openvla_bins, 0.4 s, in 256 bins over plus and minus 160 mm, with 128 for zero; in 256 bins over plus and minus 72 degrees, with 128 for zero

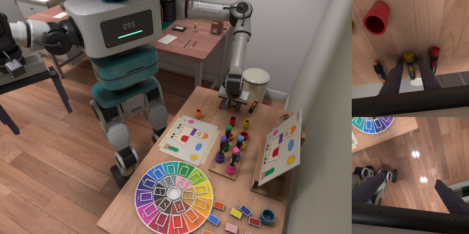R -368 3 615, 2 72 70, -81 42 -41, 128. L 290 -55 1109, 24 31 92, -89 -31 34, 38. Base. Camera 759, -2 -72 -70

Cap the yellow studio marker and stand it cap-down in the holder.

128 128 128 128 128 128 255 128 128 128 128 128 128 1 128 128 128
